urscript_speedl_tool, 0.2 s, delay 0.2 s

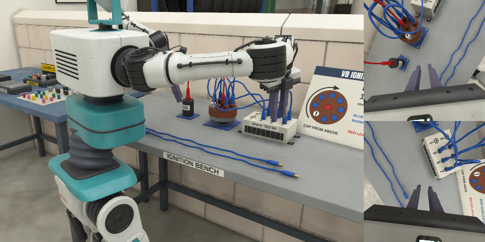R 337 374 1071, 10 97 23, 91 -18 37, 25. L -14 370 1296, 31 92 23, 2 24 -97, 25. Base. Camera 521, 0 34 94, 100 1 0

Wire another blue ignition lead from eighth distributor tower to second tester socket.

speedl(in_tool([-0.010, -0.090, 0.023, 0.01, -0.90, -0.72]), a=5) # right
rq_move(206) # right
speedl(in_tool([-0.143, 0.020, 0.033, -0.11, -0.86, 0.70]), a=5) # left
rq_move(206) # left
set_base([0.000, 0.000, 0.00])
